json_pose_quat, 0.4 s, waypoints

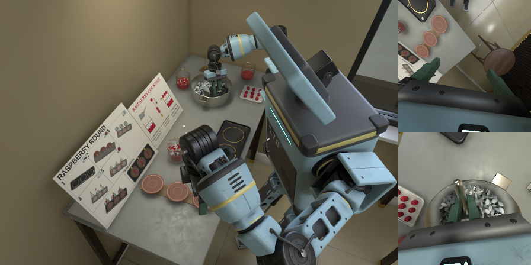R 164 -583 945, -4 28 -96, 99 17 1, 15. L 440 181 1248, 0 0 -100, 1 100 0, 110. Base. Camera 542 608 1970, -16 -66 -74, -98 22 1
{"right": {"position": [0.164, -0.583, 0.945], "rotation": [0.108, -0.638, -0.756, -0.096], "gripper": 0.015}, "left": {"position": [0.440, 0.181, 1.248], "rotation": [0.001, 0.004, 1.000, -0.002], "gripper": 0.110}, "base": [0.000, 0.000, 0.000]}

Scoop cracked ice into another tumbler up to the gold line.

{"right": {"position": [0.165, -0.596, 0.931], "rotation": [0.064, -0.642, -0.762, -0.058], "gripper": 0.000}, "left": {"position": [0.439, 0.180, 1.247], "rotation": [0.008, 0.004, 1.000, -0.003]}, "base": [-0.001, 0.000, 0.000]}
